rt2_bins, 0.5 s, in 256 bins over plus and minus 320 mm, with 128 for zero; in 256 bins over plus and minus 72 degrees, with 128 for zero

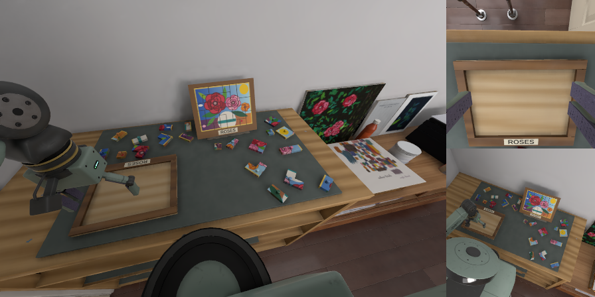R 447 225 120, 0 0 -100, 0 100 0, 120. Base. Camera 234 -16 465, 67 -14 -73, -20 -98 0

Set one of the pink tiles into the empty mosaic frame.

0 133 86 124 128 128 119 124 128 128 128
